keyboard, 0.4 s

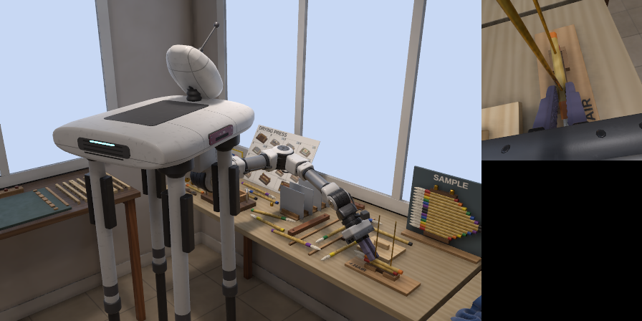R 451 826 1344, 46 72 -52, -75 0 -66, 13. Base. Camera 1665, 0 33 94, 100 1 0

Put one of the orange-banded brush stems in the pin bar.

> z13
